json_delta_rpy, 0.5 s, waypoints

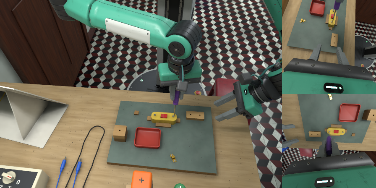R 546 157 160, 0 0 -100, 43 -90 0, 16. L 519 293 102, 14 -65 -75, -98 -21 0, 48. Camera 993 222 700, -59 -24 -77, -33 94 -4

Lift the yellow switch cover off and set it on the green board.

{"right": {"position": {"x": 3.8, "y": -3.2, "z": -2.1}, "rotation": {"roll": -0.1, "pitch": 0.3, "yaw": 6.9}, "grip": 0.00}, "left": {"position": {"x": 0.0, "y": -0.1, "z": 0.0}}}
